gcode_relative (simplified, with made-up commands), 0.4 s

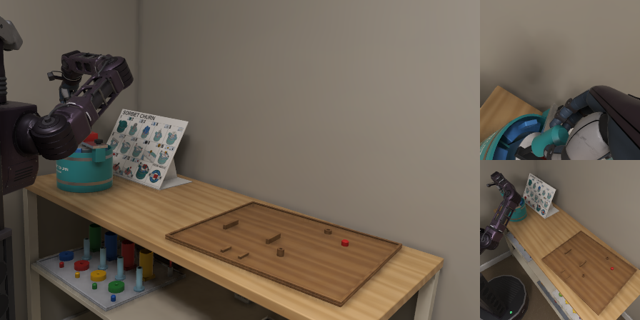R 544 122 314, 10 -3 -99, 66 75 4, 17, tips 12 25 104, 20 54 105, 5 56 105, -8 35 47, -18 35 43. Base. Camera -930 -875 547, 95 22 -22, 24 -97 7

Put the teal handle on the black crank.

G91 G1 X0.9 Y-0.1 Z-13.7 A-0.4 B-0.1 C0.0 S2.3
